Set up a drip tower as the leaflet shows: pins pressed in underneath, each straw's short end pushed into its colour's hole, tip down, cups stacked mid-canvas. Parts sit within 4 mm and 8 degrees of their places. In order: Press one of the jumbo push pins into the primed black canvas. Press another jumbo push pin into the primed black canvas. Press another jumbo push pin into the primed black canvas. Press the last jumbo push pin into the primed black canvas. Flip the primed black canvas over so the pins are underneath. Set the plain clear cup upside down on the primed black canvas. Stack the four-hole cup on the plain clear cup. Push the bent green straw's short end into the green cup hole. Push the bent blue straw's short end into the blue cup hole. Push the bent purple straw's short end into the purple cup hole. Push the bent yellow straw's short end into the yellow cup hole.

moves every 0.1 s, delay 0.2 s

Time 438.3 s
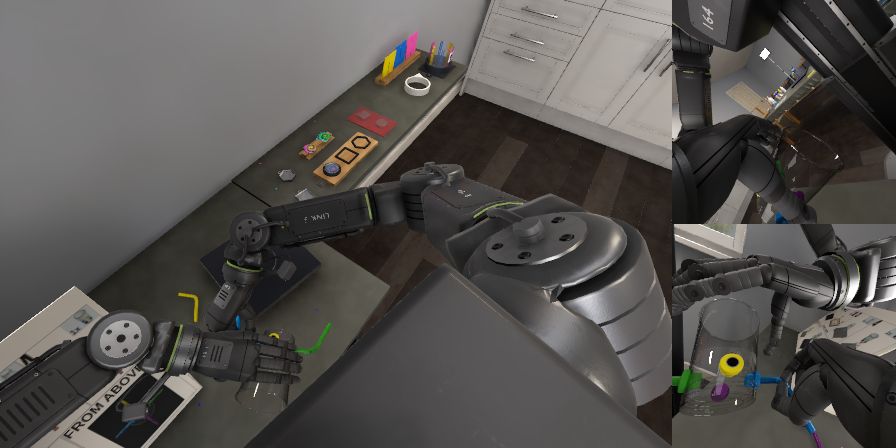C555 R458645287515590459434478428000t515532590i516545591m506537553r491536547l482535543e538597329 L473634274541591505409540513081t513514601i518408603m503407604r490407601l476409584e393589218 E459554

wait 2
R506499501500502493500 L504496498503503503500
R511498502500504487500 L507493498505506506500
R517497503500506481500 L510489498508508509500
R520496503499507478500 L512488497510509510500
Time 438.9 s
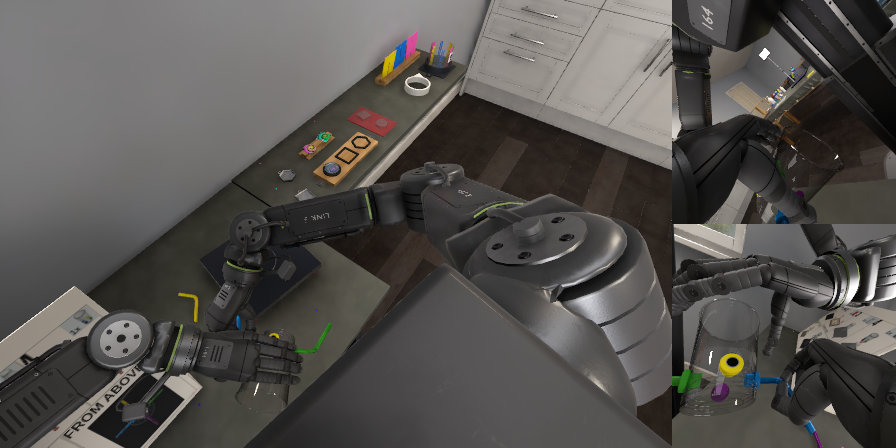C555 R459645287516590459433479429000t515532590i516545591m506537553r491536547l482535543e538597330 L473634274540591505409539514081t513514602i518408602m503407604r490407601l476409584e393589218 E459554

R523496503498508475500 L514488497511511511500
R526496503497509473500 L514489497513512511500
R529495503495510472500e507485509 L515487497514512511500
R531494502493511472500e508480512 L515484498515513511500
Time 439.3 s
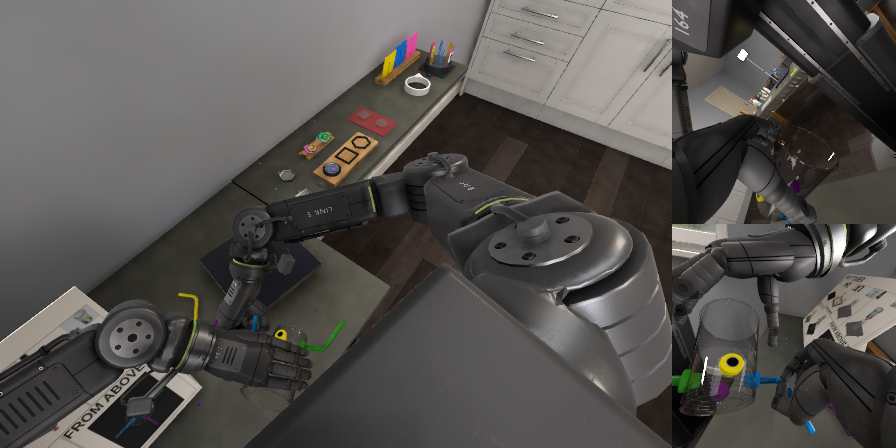C555 R466644289535583456424497435000t515532590i516545591m506537553r491536547l482535543e539593332 L476631274530595512408526528081t513514602i518408602m503407604r490407601l476409584e393585224 E459554

R532493500491512472500t503513493i504485487e509476513 L516482499514516511500e506479530
R533493499490512473500e510477511 L516482499513518511500
R533492498488512475500e512479509 L516482499512519511500
R532491497487512476500e514481507 L515483499511518511500
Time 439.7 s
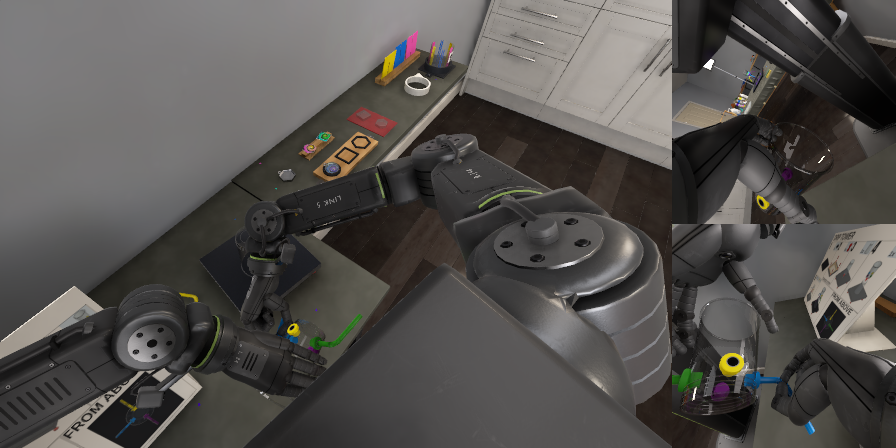C555 R477641289553563444419519445000t515532590i516545591m506537553r491536547l482535543e542587335 L481625274520595525411507546081t513514602i518408602m503407604r490407601l476409584e394579233 E459554

R531491495487512478500e514482506 L514485500511517510500
R529491494487512480500e513483505 L513488500510516509500
R526491493487511483500e512486503 L511490500510515508500
R521491493488509486500e511489502 L509492500509513507500t500497501i500501501m500503501r500503501l500504503
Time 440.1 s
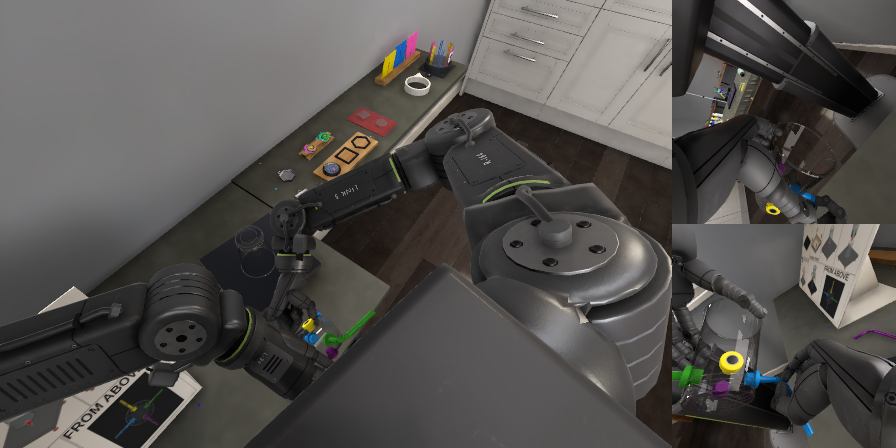C555 R489638288559536428420536453000t515532590i516545591m506537553r491536547l482535543e547580338 L486620274514593534424487564081t513514602i518408602m503407604r490407601l476409584e398572244 E459554

R514494495492506491500e507493501 L505495499506508504500t500495502i500504502m500505501r500505502l500506504
R506497496e502499500
L500499498i500505502m500503501r500503501
Lt500498501m500506501r500505500l500503502
